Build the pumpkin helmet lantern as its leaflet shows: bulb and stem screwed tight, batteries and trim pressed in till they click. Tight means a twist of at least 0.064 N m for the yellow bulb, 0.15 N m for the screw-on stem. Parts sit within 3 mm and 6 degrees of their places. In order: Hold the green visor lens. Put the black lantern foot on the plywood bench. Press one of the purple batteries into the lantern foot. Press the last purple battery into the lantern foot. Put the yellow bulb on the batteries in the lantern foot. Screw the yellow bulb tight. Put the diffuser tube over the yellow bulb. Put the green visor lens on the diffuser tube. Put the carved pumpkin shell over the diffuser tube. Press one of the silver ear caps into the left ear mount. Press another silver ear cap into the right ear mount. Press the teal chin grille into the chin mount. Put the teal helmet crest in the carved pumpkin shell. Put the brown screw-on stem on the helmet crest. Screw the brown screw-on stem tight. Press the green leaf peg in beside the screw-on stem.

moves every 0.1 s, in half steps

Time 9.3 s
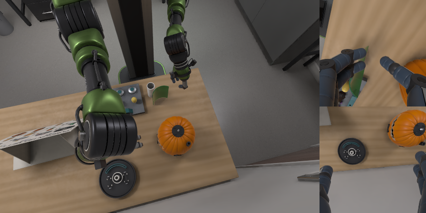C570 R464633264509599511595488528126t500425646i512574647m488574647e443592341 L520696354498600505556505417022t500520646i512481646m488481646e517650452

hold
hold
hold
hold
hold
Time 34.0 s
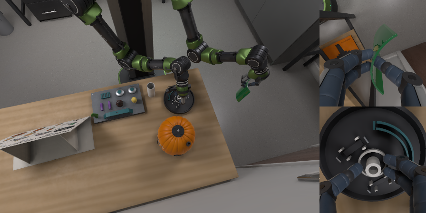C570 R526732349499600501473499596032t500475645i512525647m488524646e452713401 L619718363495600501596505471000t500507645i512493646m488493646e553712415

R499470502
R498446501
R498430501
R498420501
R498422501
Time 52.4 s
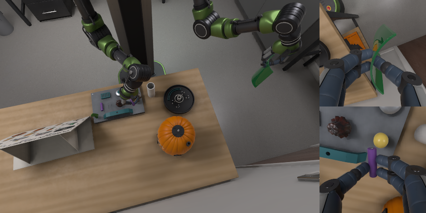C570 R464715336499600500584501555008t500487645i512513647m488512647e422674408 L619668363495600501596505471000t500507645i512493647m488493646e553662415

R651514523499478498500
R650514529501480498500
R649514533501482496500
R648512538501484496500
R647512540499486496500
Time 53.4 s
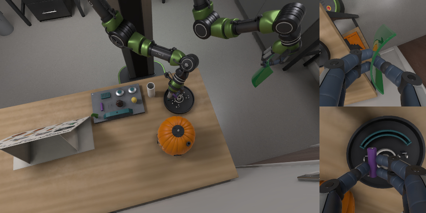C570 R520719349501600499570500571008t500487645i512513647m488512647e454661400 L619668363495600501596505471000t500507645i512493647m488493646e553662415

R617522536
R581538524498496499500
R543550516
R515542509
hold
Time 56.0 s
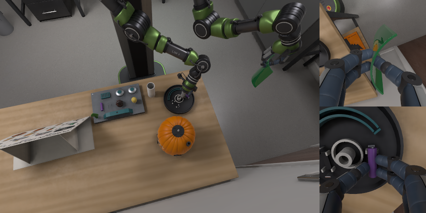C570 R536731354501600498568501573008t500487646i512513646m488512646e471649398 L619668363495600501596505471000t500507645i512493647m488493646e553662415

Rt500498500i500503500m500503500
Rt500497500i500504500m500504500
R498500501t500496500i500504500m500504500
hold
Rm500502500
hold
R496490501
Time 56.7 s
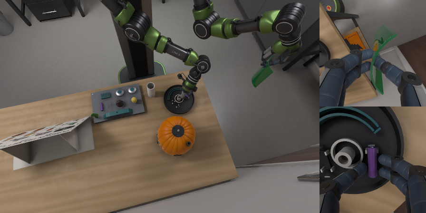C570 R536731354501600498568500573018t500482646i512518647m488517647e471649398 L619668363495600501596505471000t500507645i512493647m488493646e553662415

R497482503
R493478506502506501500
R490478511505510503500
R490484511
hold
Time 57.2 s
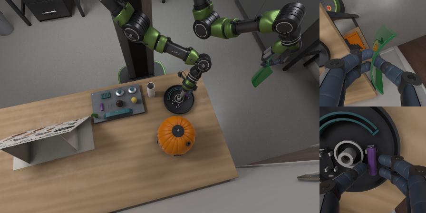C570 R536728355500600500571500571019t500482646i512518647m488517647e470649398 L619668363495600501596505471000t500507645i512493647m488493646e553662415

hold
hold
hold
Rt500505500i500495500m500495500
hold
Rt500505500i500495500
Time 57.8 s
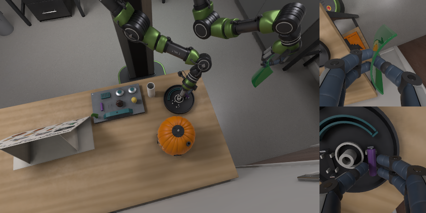C570 R536728355500600500571500570011t500486646i512514647m488514647e470649398 L619668363495600501596505471000t500507645i512493647m488493646e553662415

Rt500506500i500495500m500495500
Rt500505500i500495500m500495500
Rt500505500i500495500m500495500
Rt500506500i500495500m500495500
Ri500495500m500495500
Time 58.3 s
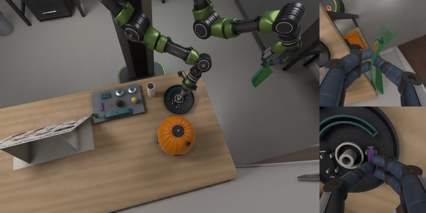C570 R536728355500600500571500570000t500493646i512508647m488507647e470649398 L619668363495600501596505471000t500507645i512493647m488493646e553662415

R496500501t500503499i500497499m500498499
R496506501t500509495i500492497m500492497
R496512501t500514493i500489495m500489495
R498516501t500520488i500484492m500484492
R496518501t500514493i500489495m500488495
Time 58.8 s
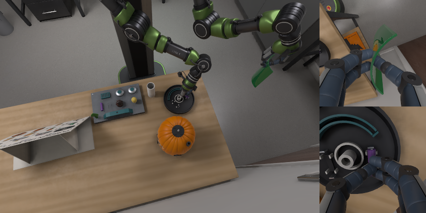C570 R536729355500600500571500570000t500499643i512503645m488504645e471649398 L619668363495600501596505471000t500507645i512493647m488493646e553662415

R497520503t500509496i500493497m500491497
R496516501t500504499i500496499m500495499
Rt500501500i500498500m500497499
R494514502
hold
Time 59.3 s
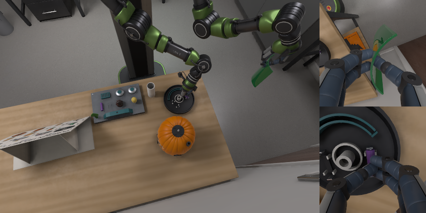C570 R536730355500600500571500570000t500499643i512505646m488505647e472647397 L619668364495600501596505471000t500507645i512493647m488493646e553662415

hold
hold
R494496502t500499501i500498499m500498499
R490476501t500491502i500505500m500505500
R475456490500502500500t500483502i500513500m500512500
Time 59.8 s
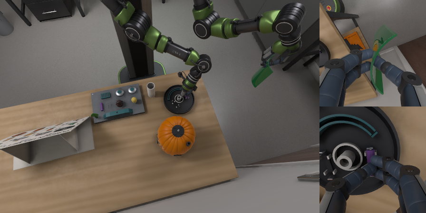C570 R535729355500600500571500570000t500495644i512506646m488506646e471648398 L619668363495600501596505471000t500507645i512493647m488493646e553662415

R451440480500504500500t500482501i500515500m500515500
R419448467502508499500t500487501
R388466457502510499500
R367486450504512501500
R356496449504512501500
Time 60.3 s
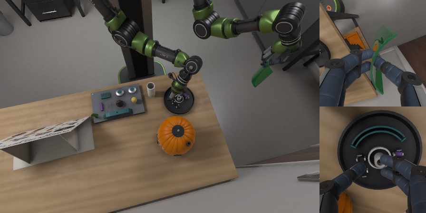C570 R519722347500600502575499566023t500480645i512520646m488520646e457659398 L619668363495600501596505471000t500507645i512493647m488493646e553662415

R354498449504514501500t500499500
R352498454502514499500
R350494456502516499500
R349492461502516499500
R348490465502516499500
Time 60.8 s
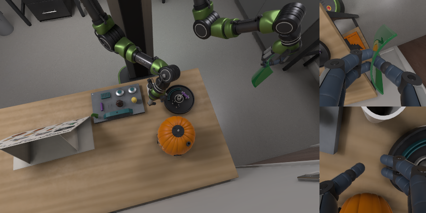C570 R492721338501600504581497559024t500479645i512520646m488520646e439668400 L619668363495600501596505471000t500507645i512493647m488493646e553662415

R349488469500516500500
R348486473500518500500
R347484478498518501500
R347482482498520501500
R346482486498520501500
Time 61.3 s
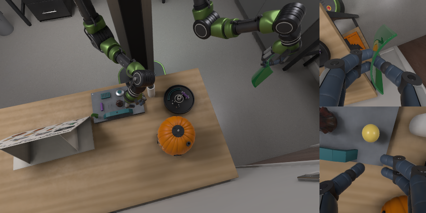C570 R463719333503600503587496549024t500479645i512520646m488520646e424673405 L619668363495600501596505471000t500507645i512493647m488493646e553662415

R345482493498520501500
R346484497498522501500
R346486505497524503500
R345488509497524503500
R347494515497526505500
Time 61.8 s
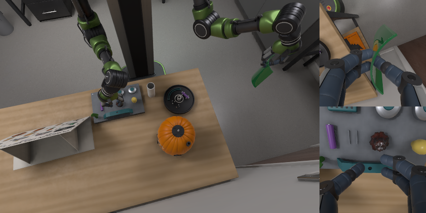C570 R435716332503600501593497535024t500479645i512520646m488520646e413675414 L619668363495600501596505471000t500507645i512493647m488493646e553662415

R352502518497526505500
R377522520497522505500
R407538516497516505500
R443536513
R471524508
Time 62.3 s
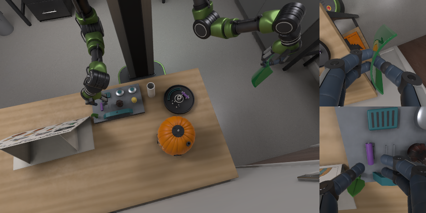C570 R415720335501600500597499524024t500479645i512520646m488520646e409676422 L619668363495600501596505471000t500507645i512493647m488493646e553662415

hold
hold
R498500501500502500500
Lt500493497i500508496
hold
R498502501
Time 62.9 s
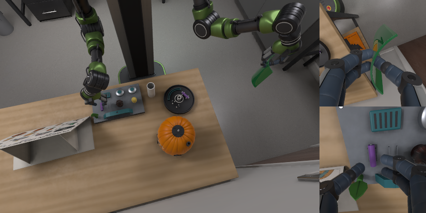C570 R414721335500600500597500523024t500479645i512520646m488520646e409676422 L619668363495600501596505471000t500507645i512493646m488493646e553662415

R498520501
R498538501500498500500
R498548501
R499548502
R499540502
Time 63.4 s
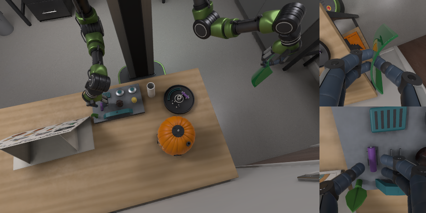C570 R414727335500600500597500524024t500479645i512520646m488520646e409676423 L619668363495600501596505471000t500507646i512494646m488493646e553662415

R499534502
R498524501
R498520501
hold
hold
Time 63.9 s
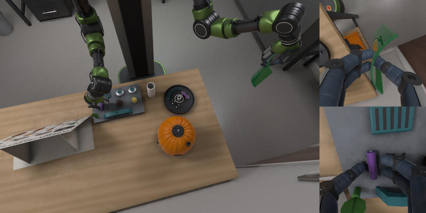C570 R414732335500600500597500524024t500479645i512520646m488520646e409676423 L619668363495600501596505471000t500507646i512494646m488493646e553662415

hold
hold
Rt500505500i500496500m500495500
hold
R499500502500500500500i500496500
Rt500505500i500496500m500495500
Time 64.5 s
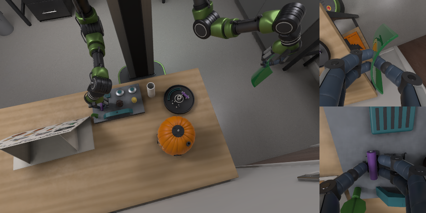C570 R414732335500600500597500524016t500483645i512516646m488516646e409676423 L619668363495600501596505471000t500507646i512494646m488493646e553662415

Rt500505500i500496500m500495500
Rt500505500i500496500m500495500
Rt500499500i500495500m500501500
Rt500502499i500499499m500498499
Rt500506497i500497498m500495498
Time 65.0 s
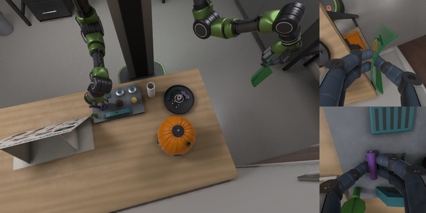C570 R414732335500600500597500524012t500485646i512513647m488514647e409676423 L619668363495600501596505471000t500507646i512494646m488493646e553662415

hold
R498496501t500506498i500497499
R498484501t500504499
R502468499
R509446494500498500500t500504499i500496499
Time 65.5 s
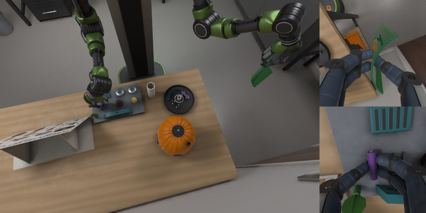C570 R414730335500600500597500524010t500487645i512514646m488513646e409676423 L619668363495600501596505471000t500507646i512494646m488493646e553662415

R531436484500494500500t500506498m500495498
R565436471500488500500i500495498m500494498
R596446465500482500500t500507497i500494498
R620460462500478500500t500508497m500493498
R634476467502478499500
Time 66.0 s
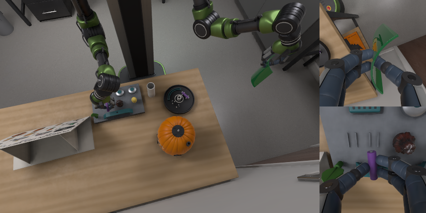C570 R429720329499600500594501533009t500487645i512513646m488513647e412675416 L619668363495600501596505471000t500507646i512494646m488493646e553662415

R642488475504476501500t500509497i500493498m500491497
R647496485504478501500
R647500495504476501500
R647504503504478501500
R647506509504478501500
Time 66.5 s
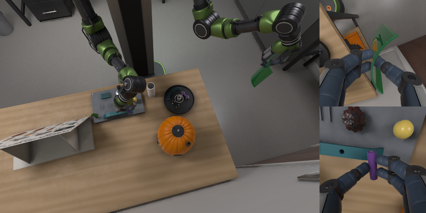C570 R457719327498600502589501546008t500487645i512513646m488513647e422673404 L619668363495600501596505471000t500507646i512494646m488493646e553662415

R647506516504478501500
R646506520502478499500t500509496i500492497
R643504527502478499500
R642500531500480500500
R643498535499480498500
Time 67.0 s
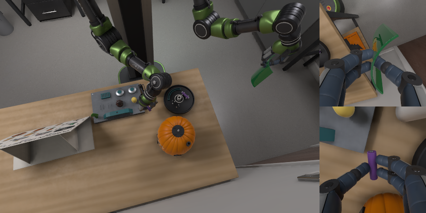C570 R484721331496600504581501558008t500488645i512513646m488513647e435669398 L619668363495600501596505471000t500507646i512494646m488493646e553662415

R644494537498482499500
R642492537497482497500
R641490540497482495500
R632498538496484493500
R619512535496486493500
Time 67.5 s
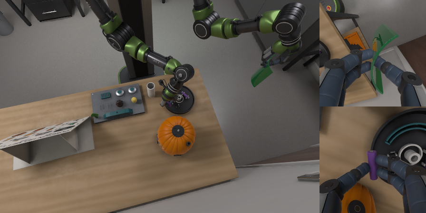C570 R511720338497600501574501567008t500488645i512513646m488513647e451662395 L619668363495600501596505471000t500507646i512494646m488493646e553662415

R592532528496488493500
R556548518
R525548510
R507532504
hold
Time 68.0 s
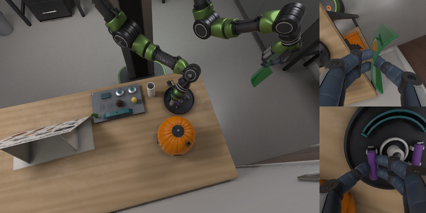C570 R521728340500600500571500570008t500488645i512513646m488513647e459657395 L619668363495600501596505471000t500507646i512494646m488493646e553662415

hold
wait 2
R498504501
R496506499
R496510499
R496512499
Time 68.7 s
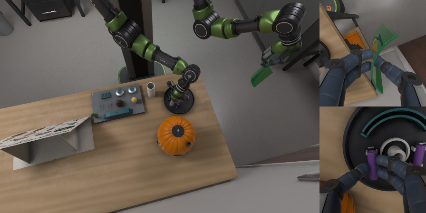C570 R521729340500600500571500570008t500488645i512513646m488513647e459657394 L619668363495600501596505471000t500508646i512494646m488493646e553662415

R498512501
R498512501
hold
R498506501
hold
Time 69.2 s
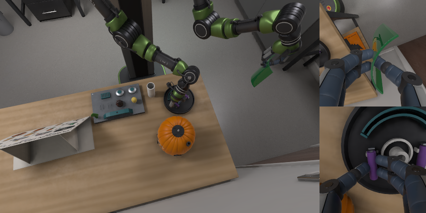C570 R521731340500600500571500570008t500487645i512512646m488513647e459656394 L619668363495600501596505471000t500508646i512494646m488493646e553662415

Lt500492497i500506497
hold
hold
Rt500504498i500496498m500495498
Rt500501500i500501500m500499500
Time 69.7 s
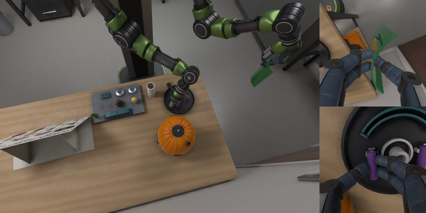C570 R521731340500600500571500570008t500487645i512512646m488513647e459656394 L619668363495600501596505471000t500507646i512493646m488493646e553662415

Rt500499500i500502500m500502500
Rt500498500i500504500m500503500
Rt500497500i500505501m500504500
Ri500504501
Ri500505501m500502500
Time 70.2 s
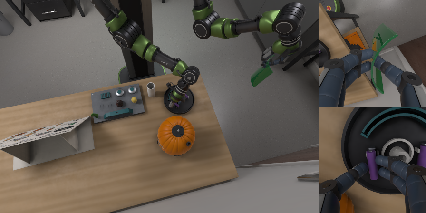C570 R521731340500600500571500570014t500483645i512513645m488517647e459656394 L619668363495600501596505471000t500507646i512493646m488493646e553662415

Ri500506501
R499498502i500507501
R499490504
R499482504i500508502
R498478507
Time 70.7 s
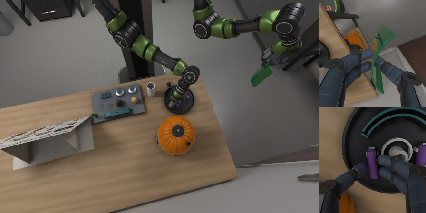C570 R521730340500600500571500570017t500483645i512517646m488517647e459656394 L619668363495600501596505471000t500507646i512493646m488493646e553662415

R497480505500502500500i500506502
Ri500503501
Ri500498500
Rt500499500
Ri500497499
hold
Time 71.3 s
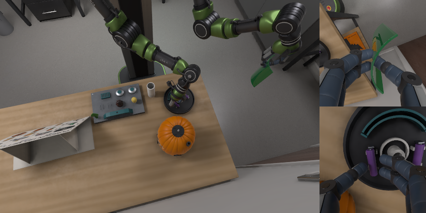C570 R521728340500600500572500570018t500482645i512518646m488517647e459657394 L619668363495600501596505471000t500507646i512493646m488493646e553662415

Rt500499500
Rt500505500i500495500m500495500
Rt500505500
Rm500495500
Rt500505500i500495500m500494500
Rt500505500i500495500m500494500
Ri500495500m500494500
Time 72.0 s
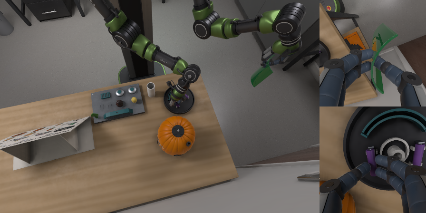C570 R521728340500600500572500570005t500489645i512512647m488510647e459657394 L619668363495600501596505471000t500507646i512493646m488493646e553662415

Rt500505500i500495500m500494500
Rt500505500i500495500
R499500502t500502500i500498500m500499500
R499506502t500504498i500496499m500495498
R497512503i500497498
